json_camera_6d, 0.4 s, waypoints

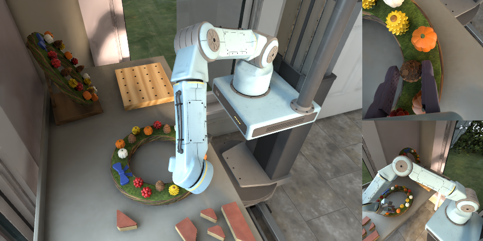R 51 141 832, 12 8 99, 98 13 -13, 33. Base. Camera 724, 0 -72 -69
{"arm": {"position": [0.051, 0.141, 0.832], "rotation": [0.139, -0.989, 0.059, 0.983, 0.130, -0.131], "gripper": 0.033}, "base": [0.000, 0.000, 0.000]}

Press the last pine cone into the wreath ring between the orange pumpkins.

{"arm": {"position": [0.053, 0.138, 0.829], "rotation": [0.140, -0.989, 0.055, 0.983, 0.132, -0.130], "gripper": 0.033}, "base": [0.000, 0.000, 0.000]}
